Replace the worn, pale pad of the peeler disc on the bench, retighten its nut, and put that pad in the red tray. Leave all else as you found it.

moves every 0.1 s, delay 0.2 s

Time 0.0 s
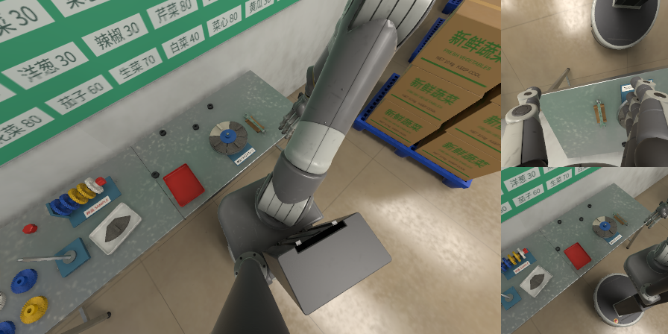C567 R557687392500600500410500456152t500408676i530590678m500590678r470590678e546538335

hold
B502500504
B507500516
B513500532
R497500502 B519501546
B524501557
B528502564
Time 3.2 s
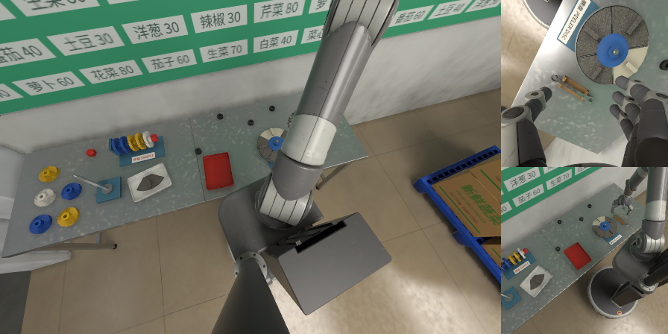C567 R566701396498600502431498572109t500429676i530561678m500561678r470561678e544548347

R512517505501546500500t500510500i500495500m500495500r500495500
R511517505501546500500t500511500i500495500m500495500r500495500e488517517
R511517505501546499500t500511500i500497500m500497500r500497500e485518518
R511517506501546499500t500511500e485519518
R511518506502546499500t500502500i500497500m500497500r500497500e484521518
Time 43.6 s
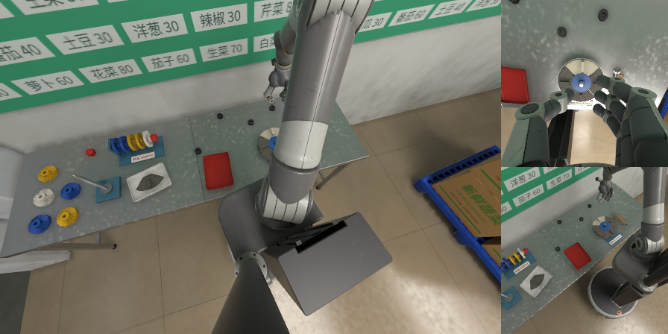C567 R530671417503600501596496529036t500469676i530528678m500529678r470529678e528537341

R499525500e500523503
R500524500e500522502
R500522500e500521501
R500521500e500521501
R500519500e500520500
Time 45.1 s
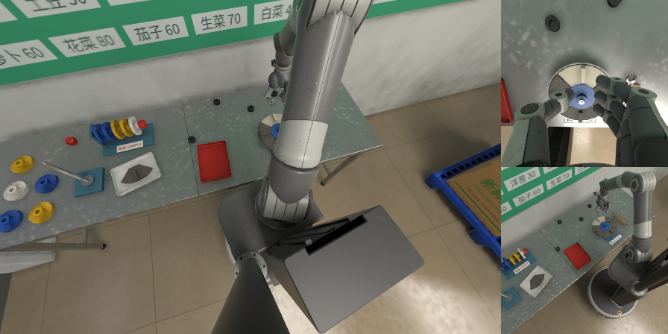C567 R530673417503600501596496529036t500469676i530528678m500529678r470529678e528538342

R500519500e500520499
R500521500e500521500
R500521499e500521500
R500519499e500520499
R500516500e500519498
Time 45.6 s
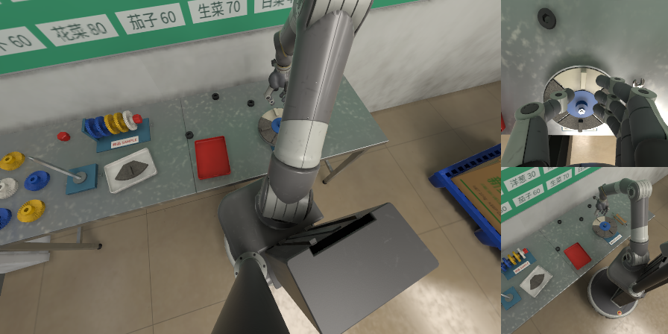C567 R530673417503600501596496529036t500469676i530528678m500529678r470529678e528538342

R500511500e500515498
R500506500e500508499
hold
hold
R500509500t500505500i500496500m500496500r500496500
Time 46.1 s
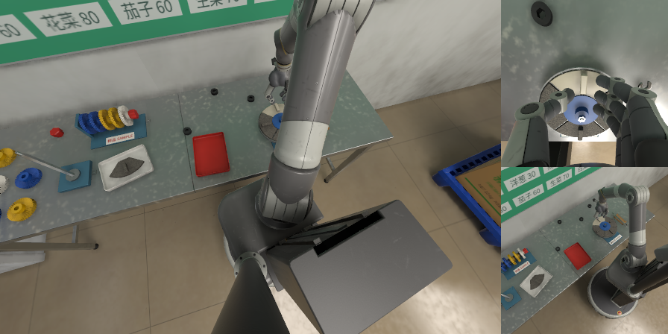C567 R530671417503600501596496529036t500469676i530528678m500529678r470529678e528538340

R500517500i500495500m500495500
R500520500500501500500t500505500r500496500
R500519500500501500500t500505500i500495500m500495500r500496500
R500516500t500505500i500495500m500495500r500496500
R501512501t500505500i500495500r500496500
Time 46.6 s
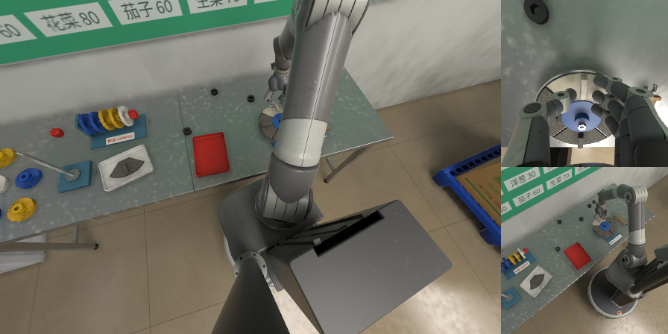C567 R530678417503600501596497528027t500474676i530524678m500524678r470525678e528541344

R501507500t500505500i500495500m500495500r500496500
Rt500505500i500495500m500495500r500496500
Rt500505500i500495500m500495500r500496500
R500500500t500499500i500495500m500495500r500496500
Rt500499500i500499500m500500499r500496501
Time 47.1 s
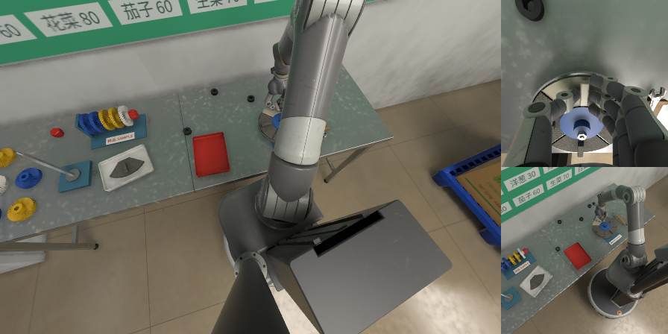C567 R530682417503600501596497528014t500480676i530517678m500518678r470519678e528543347

Rm500501499r500496500
Rr500495500
Rr500494499
Rt500512496i500493498m500495499r500494498
Rt500522490i500488495m500489496r500490495
Rt500530485i500484493m500485495r500485493
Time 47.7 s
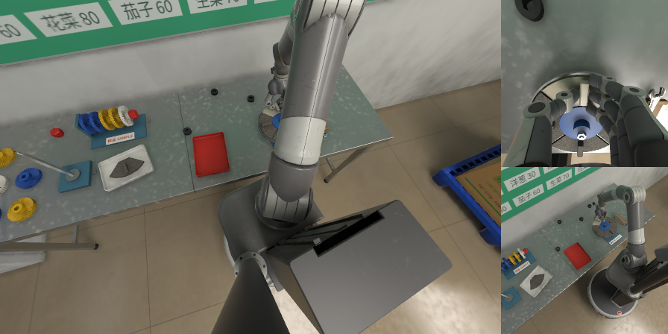C567 R530682417503600501596496528015t500479676i530516678m500518678r470514679e528543347

R500500499501500500500t500524489i500487495m500489496r500488495
R501497498505500501500t500524489i500486495m500488496r500487495
R501495496509500503500t500524488
R502494495510500504500t500525487i500486494m500487495r500486494
R502494495510500503500t500528486i500484494m500486495r500485494
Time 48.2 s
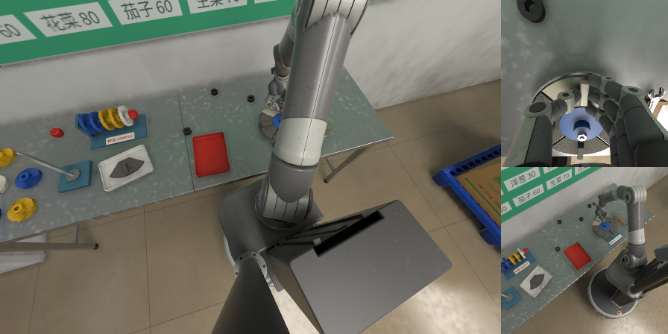C567 R530682417502600506596496528010t500482675i530514678m500516677r470513678e529542345

R501496496508500502500t500529485i500484493m500485494r500484493
R501497498506500502500
R500498500504500502500
R499498503
R498497506503500501500
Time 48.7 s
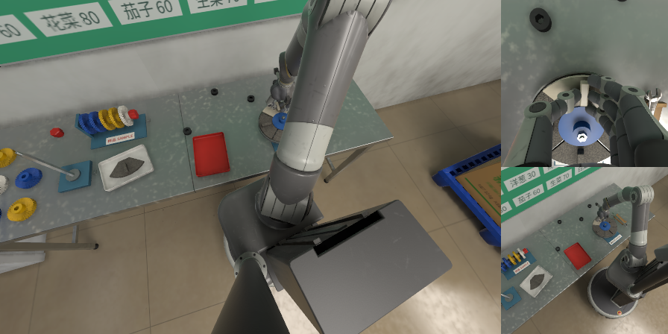C567 R531680416498598521596496527010t500482675i530514678m500515677r470513678e532537338

R497497507504500501500
R498497508504500502500
R497497510504500502500
R497493511499500500500
R496489512493500498500
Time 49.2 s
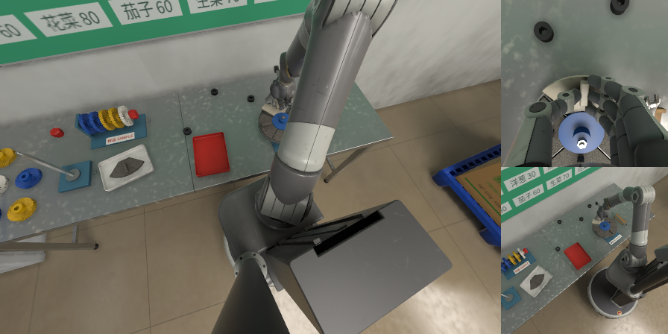C567 R529679420495596527596497527010t500482675i530514678m500515677r470513678e534536337

R496485513489500496500
R496484511487500496500
R498488507491500498500
R500495502497500499500
hold
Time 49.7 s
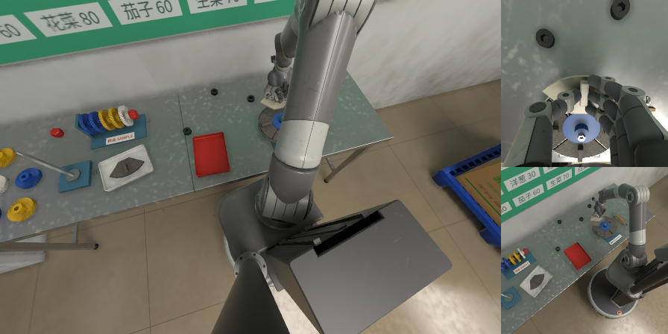C567 R527672425500599512596497527010t500482675i530513678m500515677r470513678e529539341

hold
R493493497500494500500
R485488493499485499500
R474490486498474499500e502493491
R463495480498463499500e502494492
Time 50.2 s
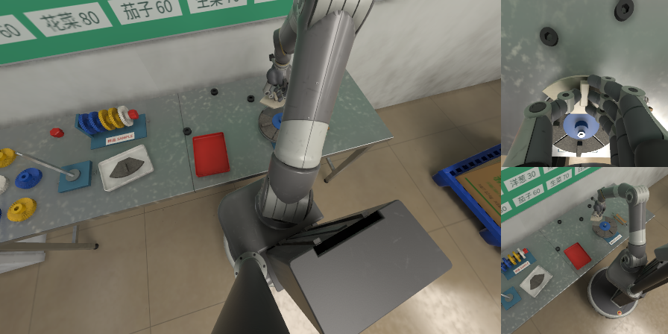C567 R526670424500599511594497534010t500482675i530513678m500515677r470513678e528539341

R458498478498458498500e498495493
R455499477498456497500e496497496
R455499477498456497500e495498498
R456500477498456498500e493498499
R454506476498457498500e490501503
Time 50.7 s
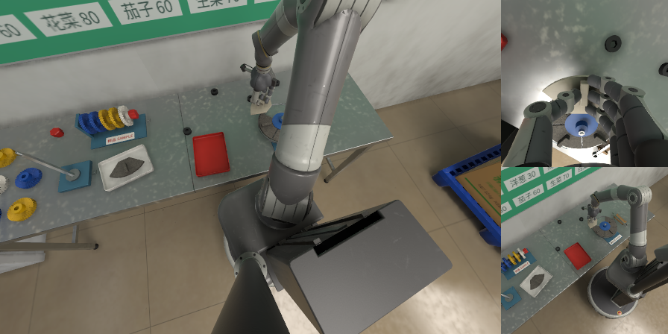C567 R504668414498600506546496588010t500482675i530513678m500515677r470513678e528536337

R454514477499460497500e488505508
R462529481500472498500
R473542486500486500500
R483541490500495501500
R489531494
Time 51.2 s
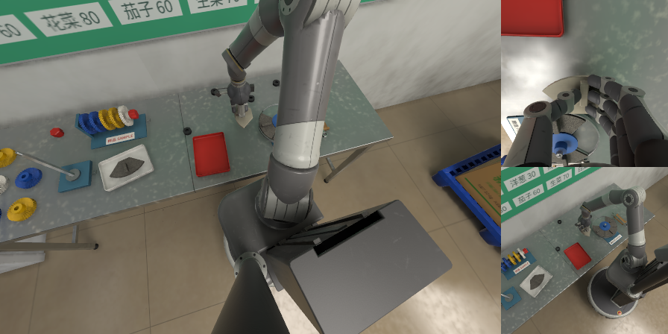C567 R482678402500600503480497598010t500482675i530513678m500515677r470513678e522538341

R495518496
R499509499
R501506500
R500505500
hold
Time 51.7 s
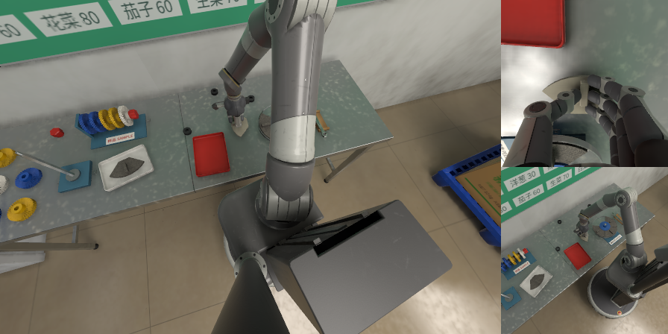C567 R477691399499600503478497598010t500482675i530513678m500515677r470513678e517545349

R500500500
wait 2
R500500500500500499500t500522490i500488495m500488495r500488495
R500498500t500508498i500496499m500496499r500496499
R500487500t500499500i500501500m500501500r500501500
R497475498500499500500t500498500i500502500m500502500r500502500
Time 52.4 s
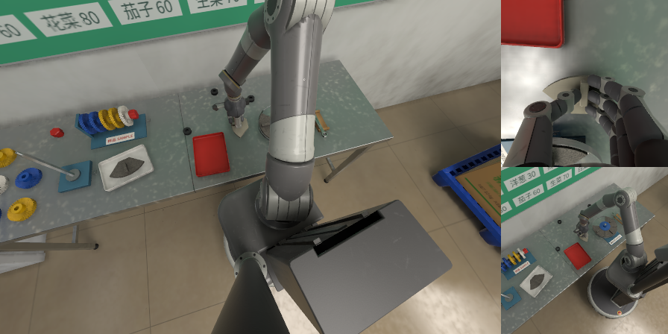C567 R477692400499600504478496597010t500482675i530513678m500515677r470513678e516545349

R485466492500493500500t500497499i500503499m500503499r500503499
R470466484499487500500t500497499i500504499m500504499r500504499
R457478478499481500500t500490500i500513500m500511501r500513500e491492490
R450492475500478500500e485500499
R447500473500477500500
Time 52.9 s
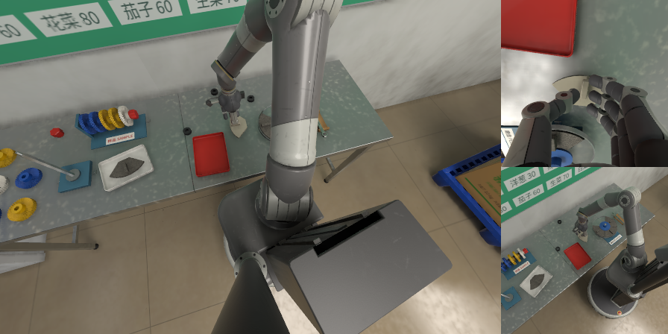C567 R471679396499600503468496595016t500479675i530517677m500518677r470516677e516538342

R446501472500476500500t500496500
R446500472500476500500r500502500
R447500473500476500500
R446500472499476500500
R446500473500477500500e476513507
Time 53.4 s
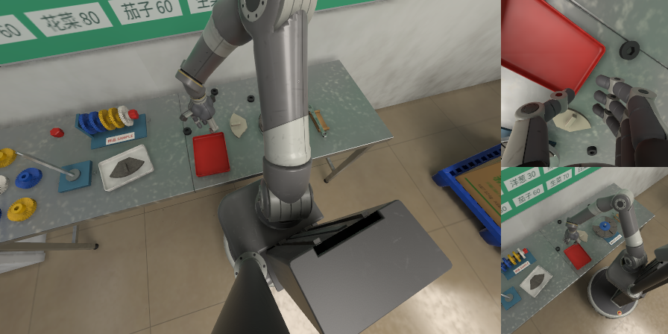C567 R442677381498600503430496572035t500470676i530528678m500528678r470528678e504540342

R447500472500477501500
R448500472500477501500
R447499473500477500500
R446500473500476500500
R446500472500476501500
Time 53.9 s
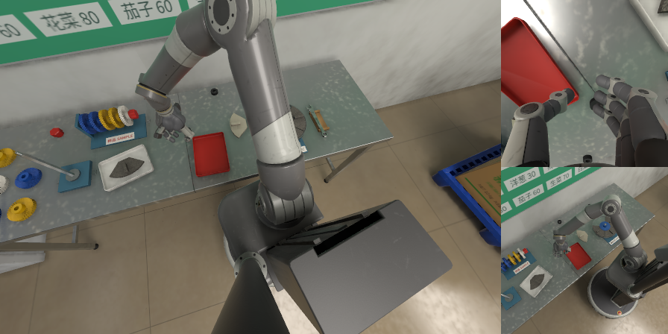C567 R412677366497600501406497534035t500469676i530528678m500528678r470528678e489547345

R447500472500477501500
R447500473500477501500e465524498
R446500473500476501500e464526496
R446500473500476501500e462526491
R447500472500477500500e461527486
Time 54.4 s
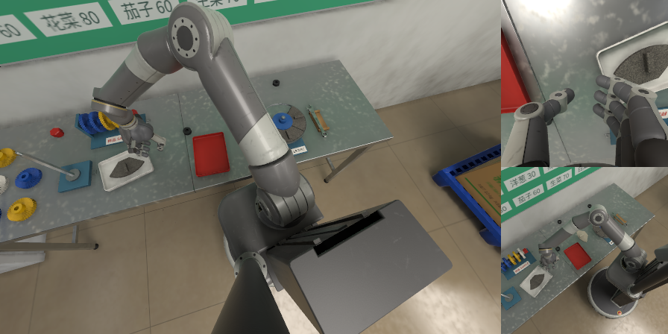C567 R382677351497600500401497489035t500469676i530528678m500528678r470529678e470558345

R450502473500481501500e462528483
R454505476500485501500e466528481
R466506483501491501500e474523484
R479506489
R490503496
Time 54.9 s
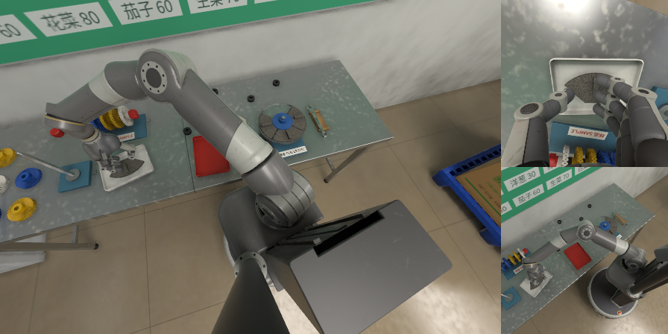C567 R357678337498600498411497454035t500469676i530528678m500528678r470529678e448574336

R497501499500500501500
hold
hold
R501499501
hold
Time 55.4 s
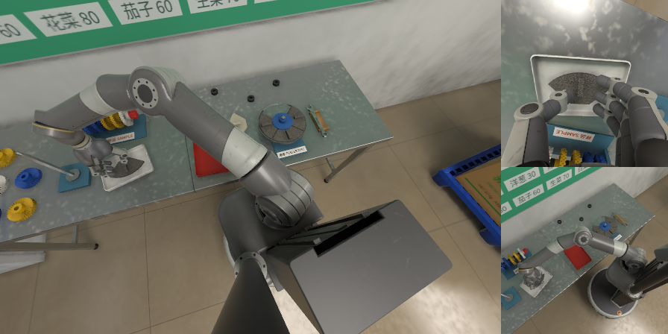C567 R348680333497600498414497449035t500469676i530528678m500528678r470529678e444578333

R500504501t500505500i500495500m500495500r500496500
R500512503500501500500
R500518504m500495500r500496500
R500519505500501500500t500505500i500495500m500495500r500496500
R501517503500501500500t500505500i500495500m500495500r500496500
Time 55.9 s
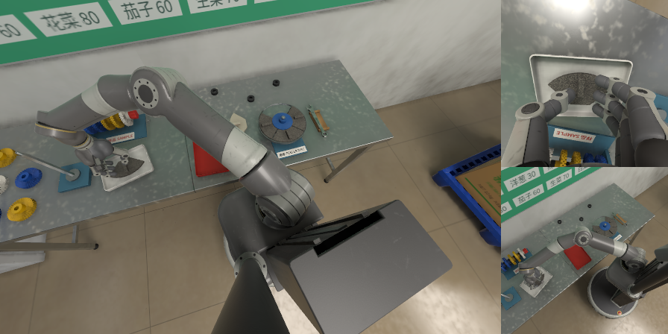C567 R348682334497600498414497450029t500472676i530525678m500525678r470526678e443580334

R500513502m500495500r500496500
R500509500t500504500i500495500m500495500r500496500
Rt500504500i500495500m500495500r500496500
R501501500t500501500m500495500r500496500
Rt500499500i500495500m500495500r500496500
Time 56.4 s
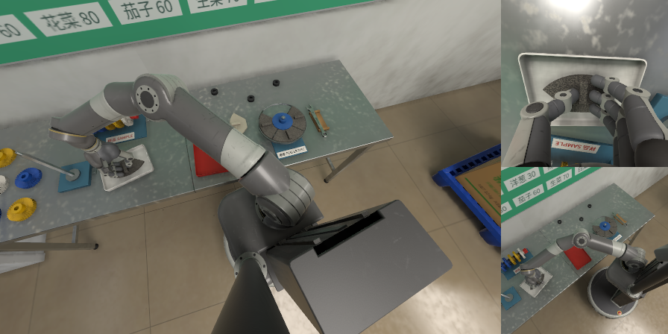C567 R348691335497600498413497451017t500478676i530519678m500518678r470521678e442584334

R500500500i500495500m500500499r500496500
Ri500495500m500500499r500496500
Ri500495500r500496500
Ri500501500r500496500
Ri500501500r500495500
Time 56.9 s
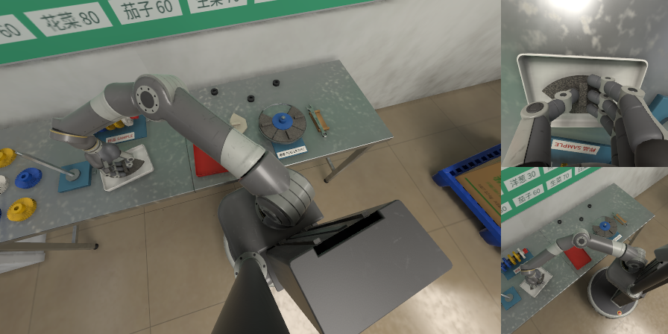C567 R348691335497600498413497451015t500478676i530513678m500516678r470515678e442584334

Rt500506498i500496498m500498499r500498499
Rt500517493i500489496m500492497r500493496
Rt500523490i500487495m500489496r500490495
R500495500
R500485500t500520491
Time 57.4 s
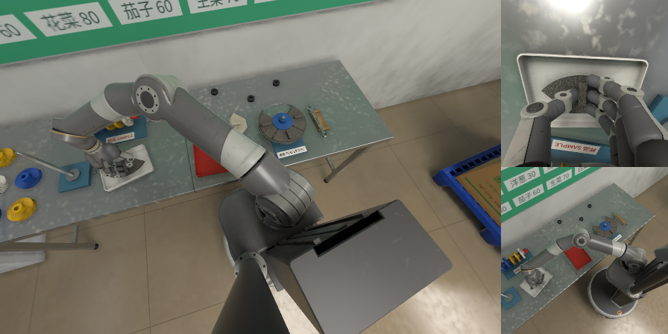C567 R348691335497600498413497451012t500479675i530511678m500514677r470512678e442584334

R500478500t500521491i500488495m500490496r500489496
R501478500t500524489i500486494m500488496r500488495
R500484500t500527487i500484493m500487495r500486494
R500493500t500528486m500486494r500485493
hold
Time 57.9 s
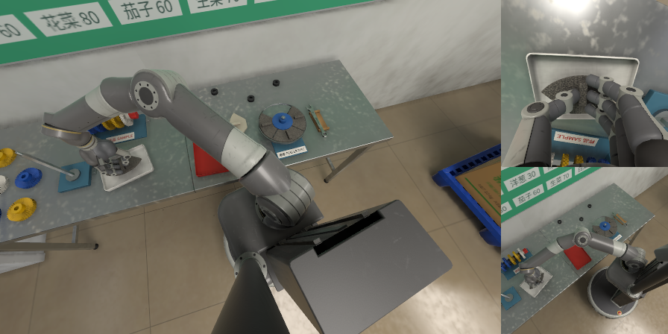C567 R348684335497600498413497451010t500480675i530511678m500514677r470512678e443580334

hold
R501487501500501500500
R504474502500503500500
R517466508499509500500e519476508
R532468515498517499500
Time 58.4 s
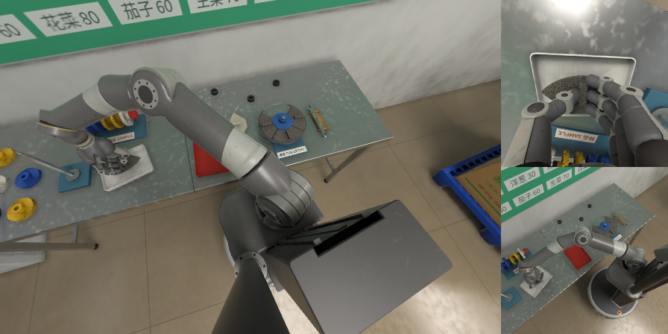C567 R349681335497600498413497451010t500481675i530511678m500514677r470512677e444578333

R545479523498525499500
R553491525497529499500
R556498526496530500500
R556499527496531500500e545474515
R556499527496531500500e544476512
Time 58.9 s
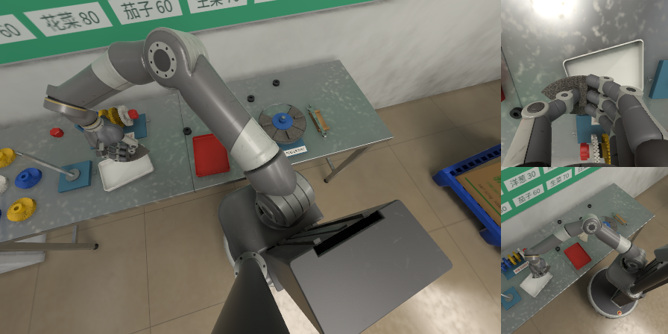C567 R364668343497600497402496479010t500481675i530511678m500514677r470512677e461562340

R555499526497531500500e543477506
R556499527497531500500
R556499526497530501500
R556499526497530502500
R556499526497531502500
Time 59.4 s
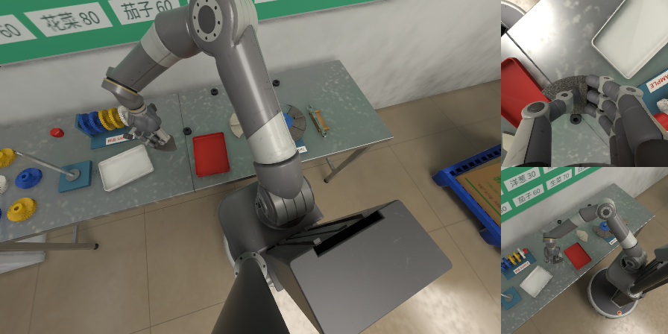C567 R397668359492599493410495543010t500481675i530511678m500514677r470512677e486548345

R556499527498531501500
R555500526498530502500
R555500525498530502500e532486488
R556499526499530502500e530488487
R555499526499530502500
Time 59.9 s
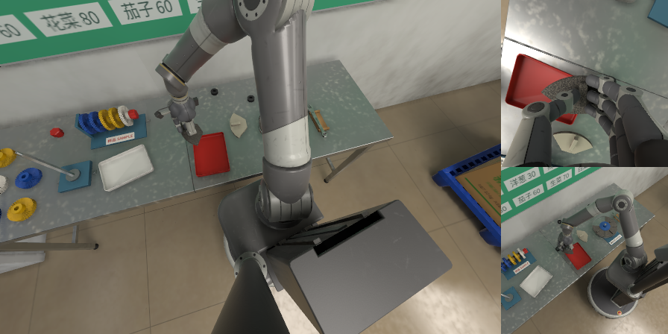C567 R428668373483599496450495586010t500481675i530511678m500514677r470512677e506537339

R555499525500530502500
R555499525500530503500
R555499525501531503500
R555499526501531502500
R554499525501530502500t500527487m500485493
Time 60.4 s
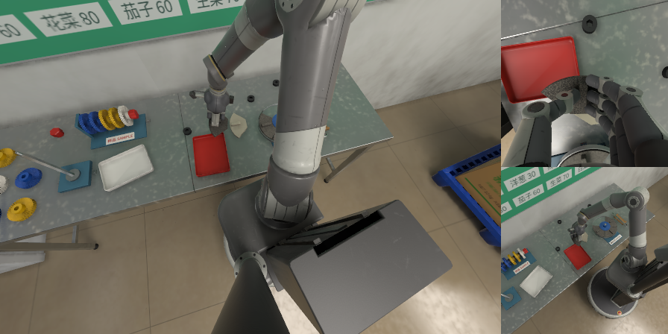C567 R458668387478597506506495600010t500481675i530511678m500514677r470512677e521531332

R555499525502530502500
R555499525502531502500
R554499525502531502500
R553499525503530501500e506500499
R554500525503530501500e503501502
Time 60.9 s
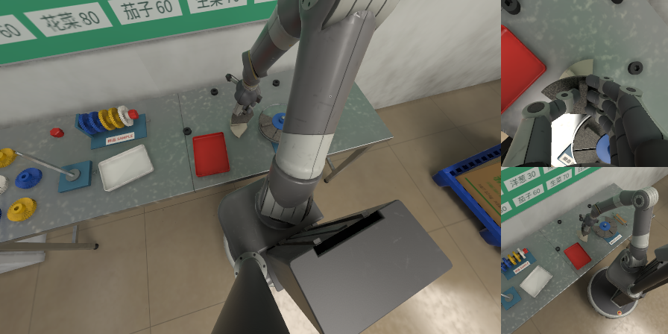C567 R486668400480596519556495582010t500481675i530511678m500513677r470512677e526529326

R554500525503530501500
R550503524503526500500
R545506522503520499500
R534508517502511499500
R521508511
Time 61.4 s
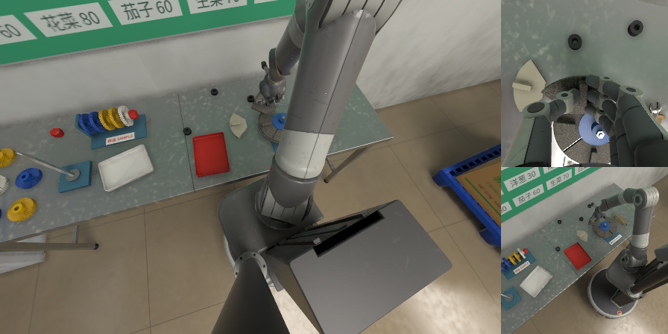C567 R519669416493594533594495534010t500481675i530511678m500513677r470512677e528530328

R509506504500500500500
R502501501
hold
hold
hold
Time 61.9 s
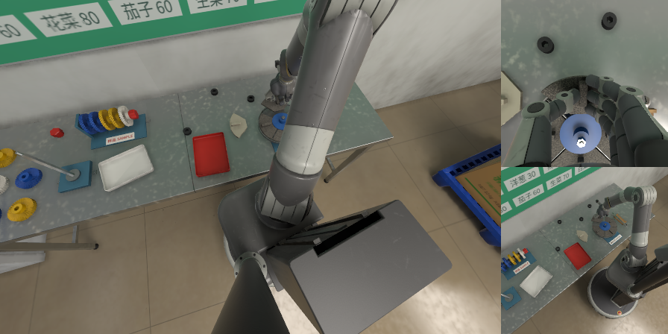C567 R529673421497594534597495524010t500481675i530511678m500513677r470512677e531533333

hold
R500506499
R500512498
R500512498
R501508498
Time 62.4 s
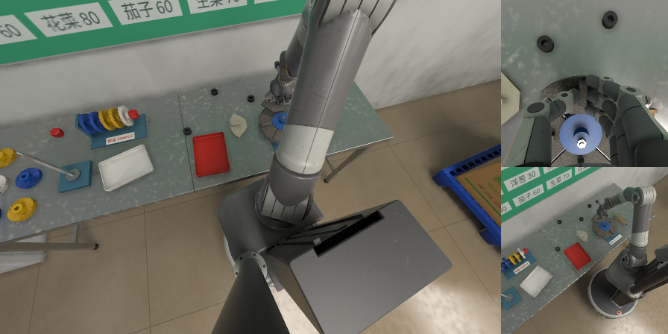C567 R529674421497594534597494524010t500481675i530511678m500513677r470512677e531534334

R501504498
R501501498
R501499495
R502499493
R502501494496500499500
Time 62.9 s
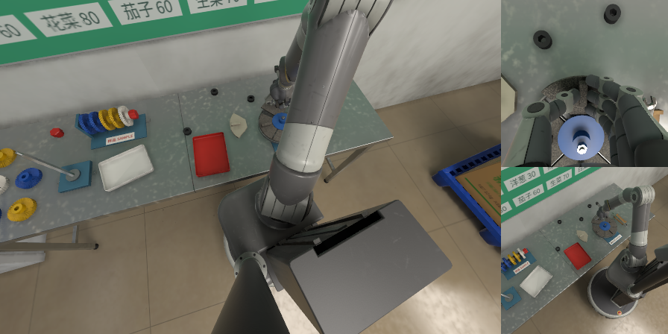C567 R530678420497594534597494524010t500481675i530511678m500513677r470512677e531535336

R501502495493500498500
R500503496491500498500
R501503496491500497500
R501502497492500497500
R501502497494500498500
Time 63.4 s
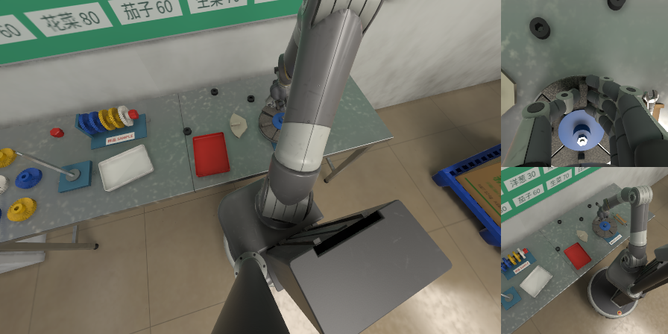C567 R530679417499597524597494525010t500481675i530511678m500513677r470512677e529536337

R500502499494500498500
R500502501493500498500
R499503503492500498500
R499503503492501498500
R500503503493500498500
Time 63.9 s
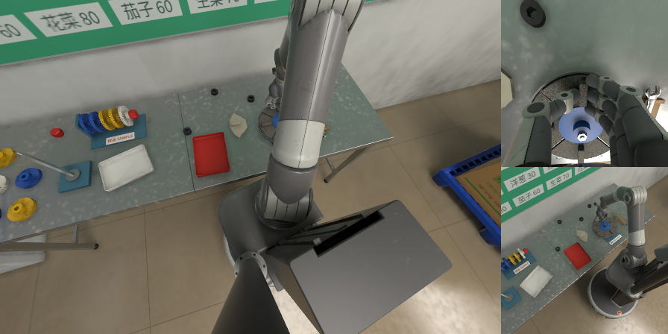C567 R531681416503599511596494526010t500481675i530511678m500513677r470512677e525539341

R500502502495500498500
R500500501
Rt500526488i500483493m500484493
hold
hold
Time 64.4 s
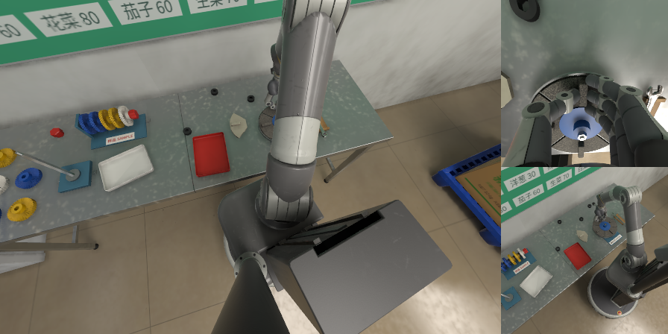C567 R530682417506600502596493526010t500480675i530511678m500513677r470512677e523543347

R500500500t500514495i500491497m500492497r500493497
R500498500t500501500i500500499m500499500r500499500
R500488500t500499500i500502500m500502500r500501500e504495494
R503477499t500498500i500503500m500503500r500503500
R516468496t500497499i500503499m500504499r500504499
R531469493t500488500i500516500m500512500r500515500
R545481491499499500500t500490500i500516500m500512501
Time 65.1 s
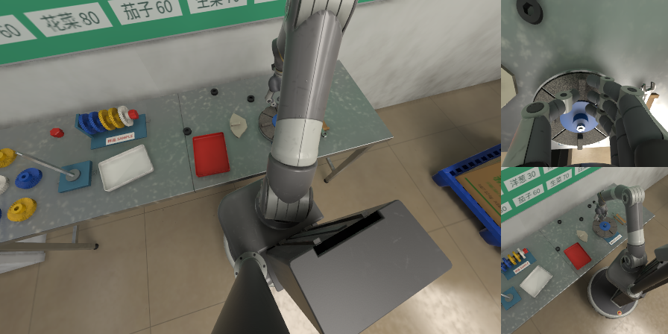C567 R532675417506600502596493526014t500479675i530513678m500516677r470514677e524540344

R552493489t500494501m500510501r500511501
R555499488
R556501487t500499500
R556505487
R553511488r500501500
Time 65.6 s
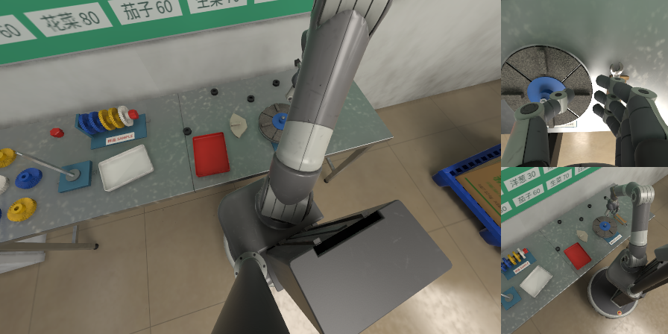C567 R558668411506600502596494527035t500469676i530529678m500528678r470528678e533536337

R543522491
R532531493
R520529496500499499500e517514509
R511520498
R504510498
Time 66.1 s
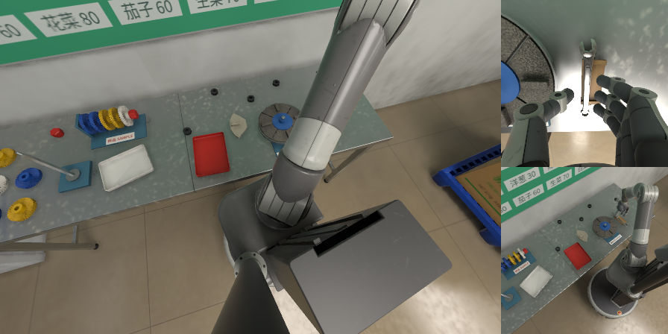C567 R582679406506600501596494527036t500469676i530529678m500528678r470529678e545542339

hold
hold
hold
R500508501t500503500i500496500m500496500r500496500
R500516501501499500500t500504500i500495500r500495500
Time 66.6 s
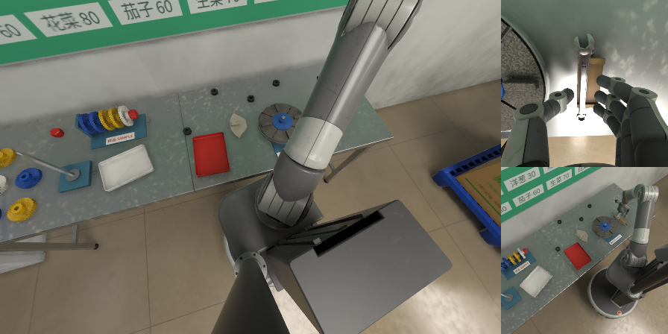C567 R583683406507600502596493528036t500469676i530529678m500528678r470529678e549545341

R500519500500498500500i500495500m500496500r500495500
R500518500t500504500i500495500m500496500r500495500
R499515500t500504500i500495500m500496500r500495500
R500512500t500504500i500495500m500496500r500495500
R500507499t500504500i500495500m500496500r500495500
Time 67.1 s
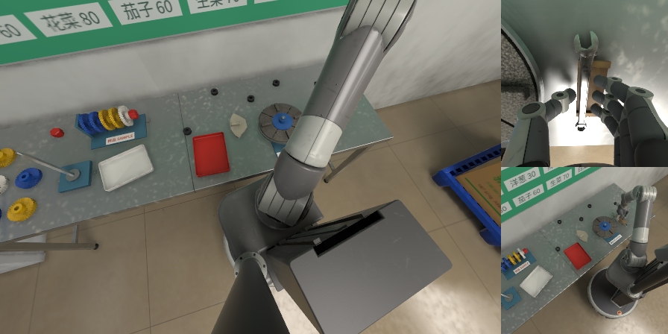C567 R583692406507600502595493529027t500473675i530523678m500524678r470523678e550549345

Rt500504500i500495500m500496500r500495500
Rt500504500i500495500m500496500r500495500
R500500500t500504500i500501500m500496500r500495500
Rt500499500m500496500r500495500
Rm500496500r500500499
